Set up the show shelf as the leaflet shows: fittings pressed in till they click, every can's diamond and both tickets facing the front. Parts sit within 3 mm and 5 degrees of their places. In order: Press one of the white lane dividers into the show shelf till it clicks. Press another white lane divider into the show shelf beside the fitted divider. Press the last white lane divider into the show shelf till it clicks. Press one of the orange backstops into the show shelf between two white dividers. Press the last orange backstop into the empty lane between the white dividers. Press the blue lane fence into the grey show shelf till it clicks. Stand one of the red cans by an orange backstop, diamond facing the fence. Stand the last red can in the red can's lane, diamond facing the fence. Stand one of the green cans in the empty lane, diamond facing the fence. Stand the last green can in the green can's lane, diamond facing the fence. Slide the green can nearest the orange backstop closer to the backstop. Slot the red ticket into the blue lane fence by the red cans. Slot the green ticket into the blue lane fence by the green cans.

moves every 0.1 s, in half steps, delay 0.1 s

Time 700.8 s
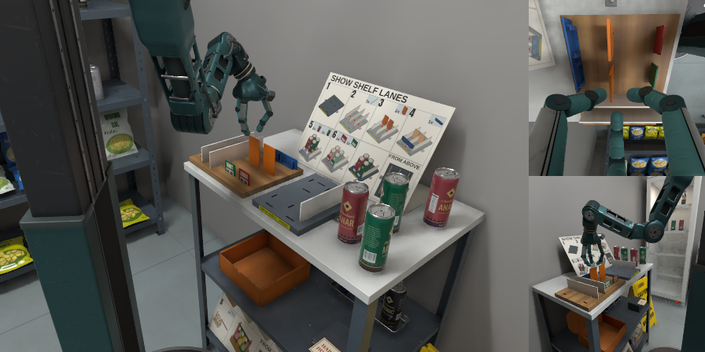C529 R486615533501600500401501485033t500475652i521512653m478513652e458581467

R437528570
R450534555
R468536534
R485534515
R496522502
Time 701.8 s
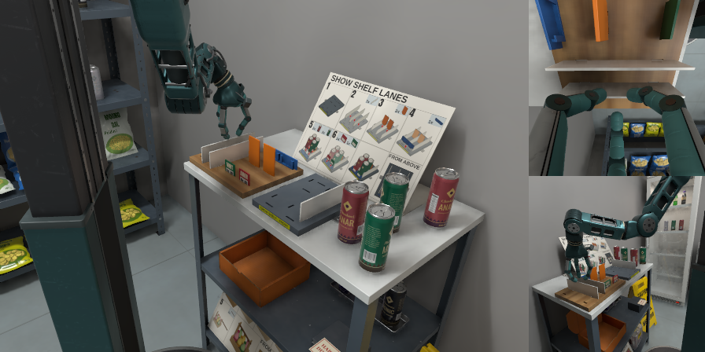C529 R472626548500600500401500485033t500475652i521512653m478513652e452574480

R500532496t500504500i495497500m504498500
R500530498t500504500i495497500m504498500
R498522498t500504500i495497500m504498500
R498512500t500504500i495497500m504498500
R500504500t500504500i495497500m504497500
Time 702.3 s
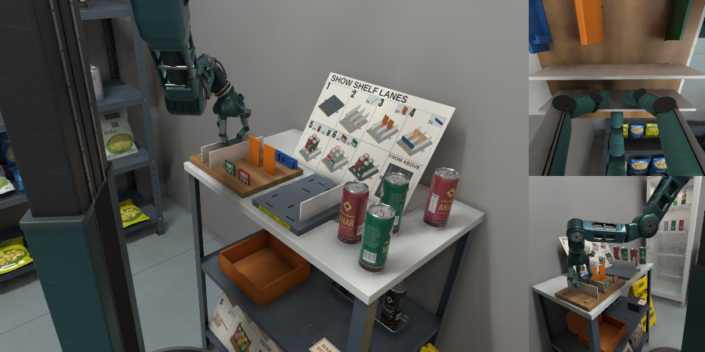C529 R471633547500600500401500485019t500482652i514508653m484509653e452574479

Rt500504500i495497500m504497500
Rt500504500i495497500m505497500
Rt500504501i495497500m505497500
Rt500504500i495497499m502499499
R500498500t500505500i498499499m500500499
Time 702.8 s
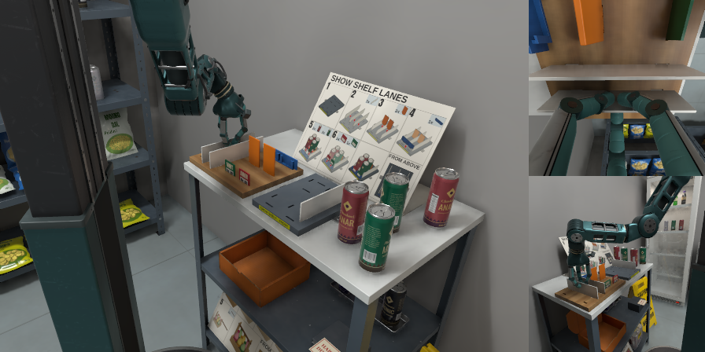C529 R471634547500600500401500485007t500488653i508505654m489507653e452574479

R500486500t500506500
R502468500t500505500
R506444496t500507496i489494494m511494495
R511426487t500521485i471483477m529483479
R524422472t500532473i459476456m541477460
